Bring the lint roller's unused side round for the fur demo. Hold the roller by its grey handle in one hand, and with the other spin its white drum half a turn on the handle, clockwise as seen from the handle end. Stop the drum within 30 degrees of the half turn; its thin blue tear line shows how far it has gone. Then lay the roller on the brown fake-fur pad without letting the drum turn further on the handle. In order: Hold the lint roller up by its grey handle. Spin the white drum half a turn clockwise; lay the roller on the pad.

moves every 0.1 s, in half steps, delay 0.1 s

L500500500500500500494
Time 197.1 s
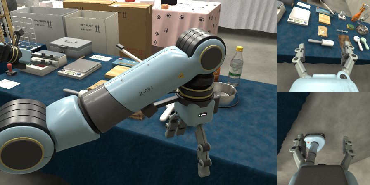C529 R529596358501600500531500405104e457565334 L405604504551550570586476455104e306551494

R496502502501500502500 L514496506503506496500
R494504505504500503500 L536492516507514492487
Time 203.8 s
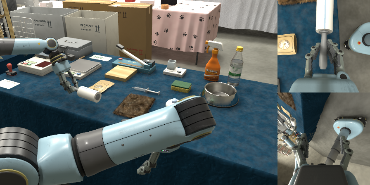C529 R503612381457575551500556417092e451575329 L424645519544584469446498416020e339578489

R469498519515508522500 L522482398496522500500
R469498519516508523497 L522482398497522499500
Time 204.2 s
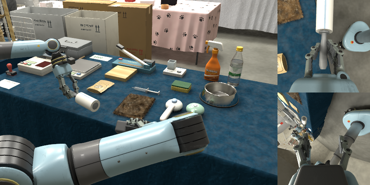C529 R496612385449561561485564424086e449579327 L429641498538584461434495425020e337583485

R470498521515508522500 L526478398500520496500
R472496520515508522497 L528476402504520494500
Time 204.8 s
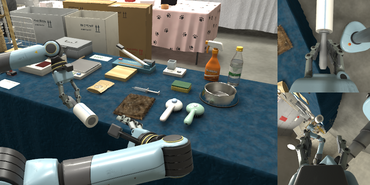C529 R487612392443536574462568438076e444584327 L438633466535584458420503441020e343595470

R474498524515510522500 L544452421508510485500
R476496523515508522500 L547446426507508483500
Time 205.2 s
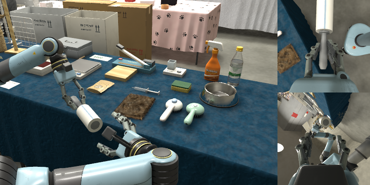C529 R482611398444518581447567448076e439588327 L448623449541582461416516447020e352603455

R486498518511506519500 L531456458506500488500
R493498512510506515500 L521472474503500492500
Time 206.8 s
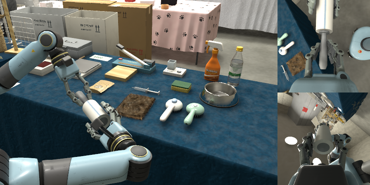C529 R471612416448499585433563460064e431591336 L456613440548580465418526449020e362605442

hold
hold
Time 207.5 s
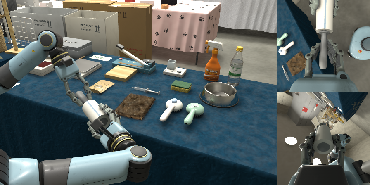C529 R471612416448499585433563460050e431591336 L456613440547581465418526449020e362605442

hold
hold
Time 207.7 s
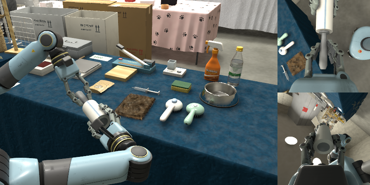C529 R472612416448499585433563460050e431591336 L456613440547581465418526449020e362605442

hold
R498498501521500465500
R498498501543502428500
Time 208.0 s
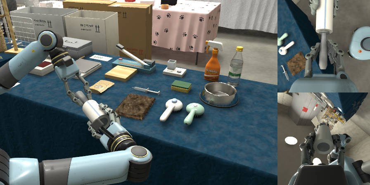C529 R471612416448499585435565461050e431591336 L456613440547581465418526449020e362605442

R498500501553502412500
R498500501556502409500
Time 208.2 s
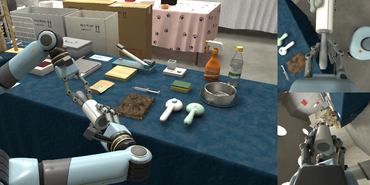C529 R471612416448500586459588476050e430591336 L456613440547581464418526449020e362605442

R500500500557502406500
R500500500558502403500
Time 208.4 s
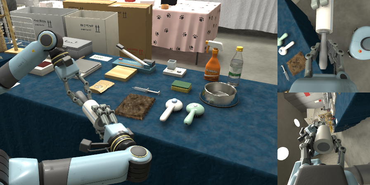C529 R471612416448499585492600496050e430591336 L456613440547581465418526449020e362605442

R500500500558502403500
R500500500556502404500
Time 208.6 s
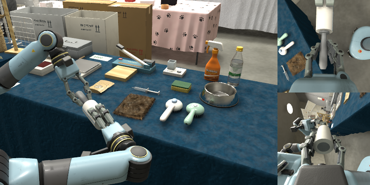C529 R471612416448499586527595518050e431591336 L456613440547581465418526449020e362605442

R498500501556502404500
R498500501556502404500
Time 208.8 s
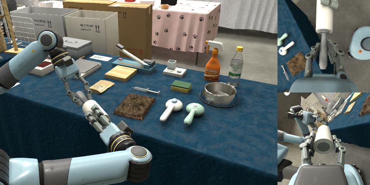C529 R471612416448499585558573536050e431591336 L456613440547581464418526449020e362605442

R498500501556502404500
R500500500558502403500
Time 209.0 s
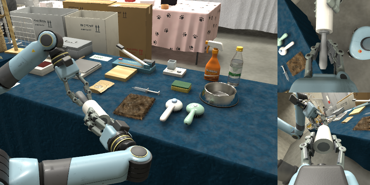C529 R471612416448499585578540548050e431591336 L456613440547581464418526450020e362605442

R500500500558502403500
R500500500557502406500
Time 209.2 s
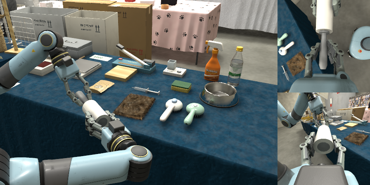C529 R471612416447499585585499553050e431591337 L456613440547581464418526450020e362605442

R500500500551504418500
R500500500541504434500
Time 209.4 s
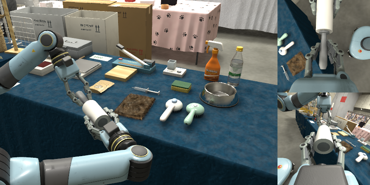C529 R471612416447500585578460548050e431591337 L456613440547581465418526450020e362605442

R500500500524502462500
R500498500509502487500
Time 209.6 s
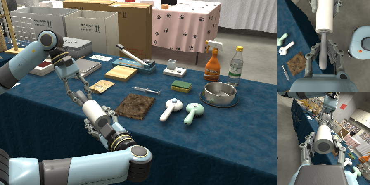C529 R471612416448500585567438541050e431591336 L456613440547581465418526450020e362605442

hold
hold
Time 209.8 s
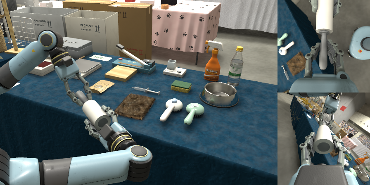C529 R471612416448500585566436540050e431591336 L456613440547581465418526450020e362605442

R500500500500502500530
hold
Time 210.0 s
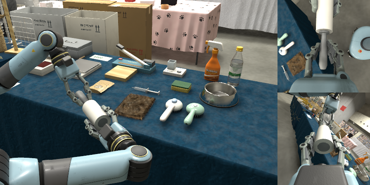C529 R471612416448500585566436540050e431591336 L456613440547581465418526450020e362605442

hold
hold
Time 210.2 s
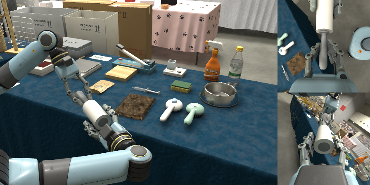C529 R471612416448500585566436540067e430591336 L456613440548580465418526449020e362605442

hold
hold
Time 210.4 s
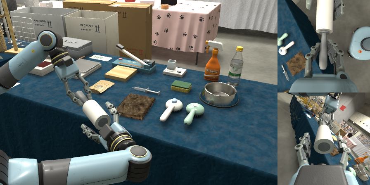C529 R471612416448500586566436540080e430591336 L456613440548580465418526449020e362605442

R503498496
R515498475
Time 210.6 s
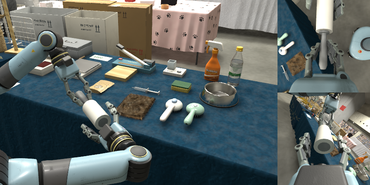C529 R471612416448500586566436540080e430591336 L456613440548580465418526449020e362605442

R530500448 L497500504500498500500
R543502428 L495500522496488502500
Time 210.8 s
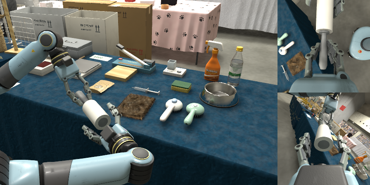C529 R474612413448500586566436540080e431591335 L456613440548580465418526449020e362605442

R546500425 L496502546495478503500
R536498441 L504508578492470502500
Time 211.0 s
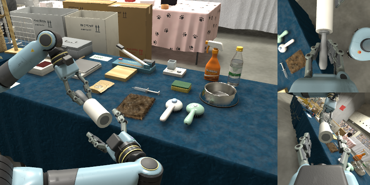C529 R479612404448500586566436540080e435590331 L455613443549580466421525444020e360605444

R523498460 L516516601490466503500
R511500481 L526520610488464503500
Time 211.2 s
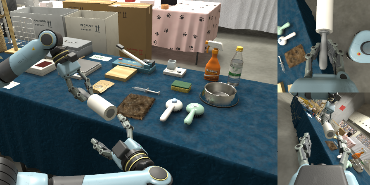C529 R482612398448500586566436540080e439588327 L456615452552580470428522434020e357603452

L532524607490462503500
L535528605493462503500
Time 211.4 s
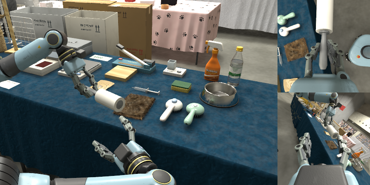C529 R483612397448500586566436540080e440588326 L459617464554580473437517424020e356600461

L535532605491462504500
L538538602490462503500
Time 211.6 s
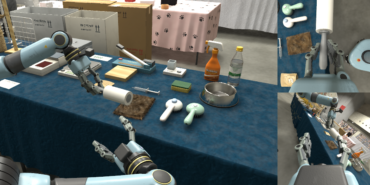C529 R483612397448500586566436540080e440587326 L463621475556580478448514416020e357597466

L539544599492462502500
L539550594493462503500
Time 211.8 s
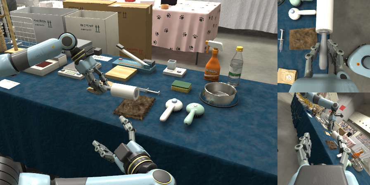C529 R483612397448500586566436540080e440587326 L467625486558580483460509409020e360595469

L536558589491462504500
L535570581491462504500
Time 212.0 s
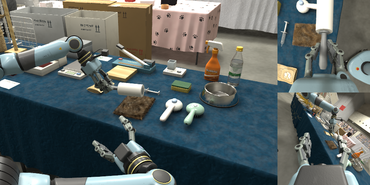C529 R483612397448500586566436540080e440587326 L471631496559580488473506404020e365593470

L532578571493464503500
L525582552495466503500
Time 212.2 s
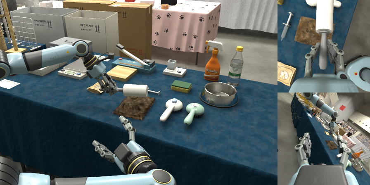C529 R483612397448500586566436540080e440587326 L475639505559581493486501401020e371591471

L517578534495472503500
L508562516498484501500
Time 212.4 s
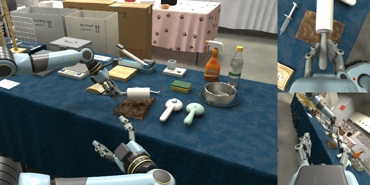C529 R483612397448500586566436540080e440587326 L477648510558581498498499400020e377589470

L503542505
L501524497
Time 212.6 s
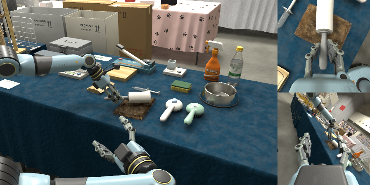C529 R483612397448500586566436540080e440587326 L478654512558581500503498400020e381588469

L500512496
hold
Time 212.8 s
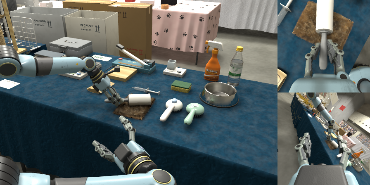C529 R483612397448500586566436540080e440587326 L478656512558581500503499400020e382588469

hold
hold
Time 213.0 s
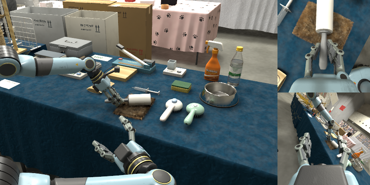C529 R483612397448500586566436540080e440587326 L478656512559581500503499400020e382588468

L499502498499500503527
hold
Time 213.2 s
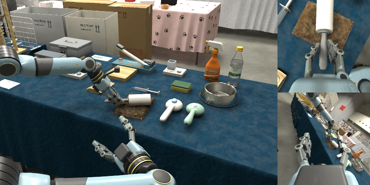C529 R483612397448500586566436540080e440587326 L478656512559581500503499400020e382588468

L500500500500500500500
hold
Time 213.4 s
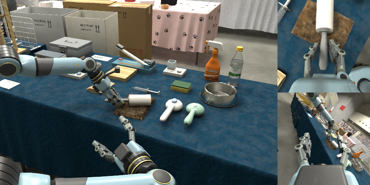C529 R483612397448500586566436540080e440587326 L478657512558582500503498400039e382588468

hold
hold
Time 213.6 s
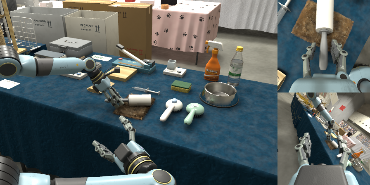C529 R483612397448500586566436540080e440587326 L478657512558581500503498400048e382588468

L498496501
L489480501
L479462501
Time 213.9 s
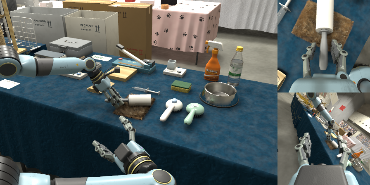C529 R483612397448500586566436540080e440587326 L478657512558581500503498400048e382588468

L470444501
L470432501
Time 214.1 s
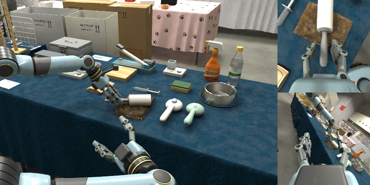C529 R483612397448500586566436540080e440587326 L476653512558581501503499400048e378589469

L470426499
L474430497
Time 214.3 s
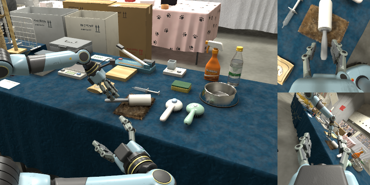C529 R483612397448500586566436540080e440587326 L472645512558581501503499400048e372590471

L480444496
L488460497
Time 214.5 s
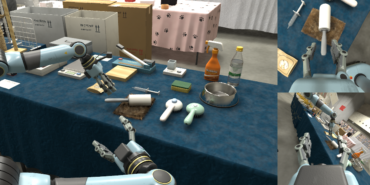C529 R483612397448500586566436540080e440587326 L470638512558581501503499400048e367590473

L493480499
hold
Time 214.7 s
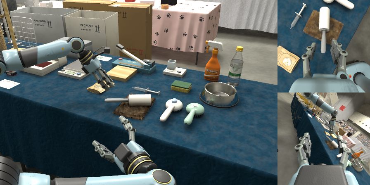C529 R483612397448500586566436540080e440587326 L468633512558581501503499400048e365590475

hold
hold
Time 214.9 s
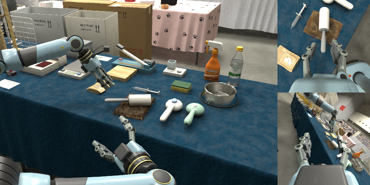C529 R483612397448500586566436540080e440587326 L468633512558581500503499400048e364590475

hold
hold
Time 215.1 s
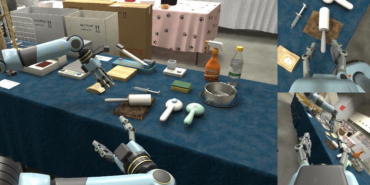C529 R483612397448500586566436540080e440587326 L468633512558581500503498400048e365590475

hold
hold
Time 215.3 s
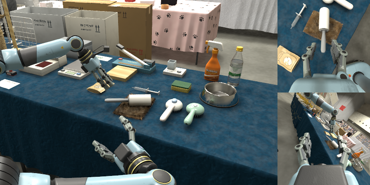C529 R483612397448500586566436540080e440587326 L468633512558581500503498400048e365590475

hold
hold
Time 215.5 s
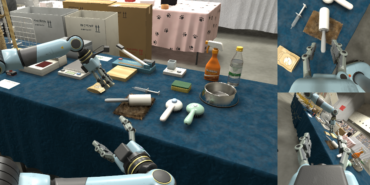C529 R483612397448500586566436540080e440587326 L468633512558581500503498400048e365590475

done
